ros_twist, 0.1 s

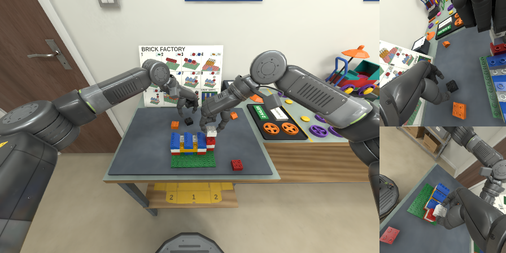R 473 -75 125, 0 0 -100, 0 100 0, 15, tips 15 26 124, 15 67 125, 6 45 63, -10 42 56, -22 42 51. L 620 6 75, 0 0 -100, -46 89 0, 24, tips 15 -20 124, 15 -74 125, 6 -44 74, -10 -41 66, -21 -39 59. Base. Head 0 34. Camera 185 -1 436, 70 0 -72, 0 -100 0

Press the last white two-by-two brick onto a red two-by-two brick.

right_twist: {linear: {x: -0.003, y: -0.016, z: -0.052}, angular: {x: 0.00, y: 0.00, z: 0.00}}
right_gripper: {position: 0.000}
right_thumb: {thumb_x: 0.000, thumb_y: 0.000, thumb_z: 0.000}
right_index: {index_x: 0.000, index_y: 0.000, index_z: 0.000}
right_middle: {middle_x: 0.000, middle_y: 0.000, middle_z: 0.000}
right_ring: {ring_x: 0.000, ring_y: 0.000, ring_z: 0.000}
right_little: {little_x: 0.000, little_y: 0.000, little_z: 0.000}
left_twist: {linear: {x: 0.000, y: 0.000, z: 0.000}, angular: {x: 0.00, y: 0.00, z: 0.00}}
left_gripper: {position: 0.024}
left_thumb: {thumb_x: 0.000, thumb_y: 0.000, thumb_z: 0.000}
left_index: {index_x: 0.000, index_y: 0.000, index_z: 0.000}
left_middle: {middle_x: 0.000, middle_y: 0.000, middle_z: 0.000}
left_ring: {ring_x: 0.000, ring_y: 0.000, ring_z: 0.000}
left_little: {little_x: 0.000, little_y: 0.000, little_z: 0.000}
cmd_vel: {linear: {x: 0.000, y: 0.000}, angular: {z: 0.00}}
head: {pan: 0.00, tilt: 0.00}
